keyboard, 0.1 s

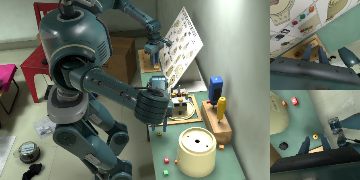R 37 886 831, -2 99 -17, -99 1 16, 36. L 46 881 1315, 0 100 1, -66 0 -75, 25. Base. Camera 1734, -4 63 77, 100 7 0

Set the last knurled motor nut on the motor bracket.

R> f2 i2
